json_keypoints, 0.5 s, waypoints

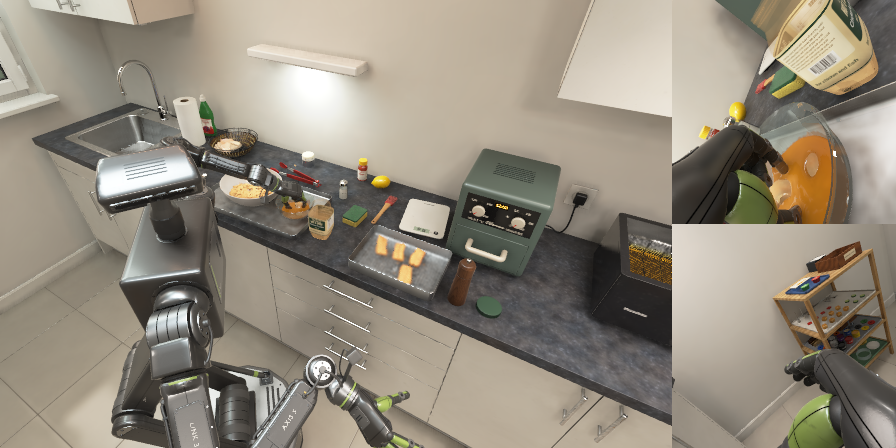R 486 -419 110, 90 -4 -43, -4 -100 0, 96, tips 15 -12 123, 21 106 124, 4 106 126, -13 107 121, -27 101 104. L 352 491 33, 18 23 -96, -98 12 -15, 23, tips 15 -20 124, 15 -73 126, 6 -43 74, -10 -40 66, -22 -39 59. Base. Camera 255 -701 911, 16 76 -63, 98 -21 1
{"right": {"points": [378.2, -414.7, 161.7, 489.0, -361.4, 110.3, 483.9, -477.3, 110.2], "thumb": [15.3, -12.4, 123.0], "index": [20.9, 106.2, 124.0], "middle": [3.9, 106.3, 125.5], "ring": [-12.6, 106.7, 121.5], "little": [-27.3, 101.2, 103.9]}, "left": {"points": [330.1, 462.5, 147.5, 330.5, 493.2, 29.5, 372.8, 488.0, 36.2], "thumb": [15.0, -20.0, 124.4], "index": [15.3, -72.9, 125.5], "middle": [6.4, -43.4, 74.0], "ring": [-9.7, -40.2, 65.8], "little": [-21.6, -39.0, 59.4]}, "base": [0.0, 0.0, 0.000]}

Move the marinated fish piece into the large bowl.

{"right": {"points": [378.2, -414.8, 161.8, 489.1, -361.6, 110.4, 484.0, -477.5, 110.2], "thumb": [15.1, -13.0, 123.2], "index": [20.9, 106.4, 124.1], "middle": [3.8, 106.5, 125.5], "ring": [-12.5, 105.8, 121.5], "little": [-28.2, 104.3, 102.0]}, "left": {"points": [330.2, 462.0, 143.5, 330.5, 492.7, 25.6, 372.8, 487.5, 32.2], "index": [15.2, -72.9, 125.6], "middle": [6.0, -43.4, 74.9], "ring": [-10.1, -40.2, 66.4], "little": [-21.1, -38.8, 60.1]}}
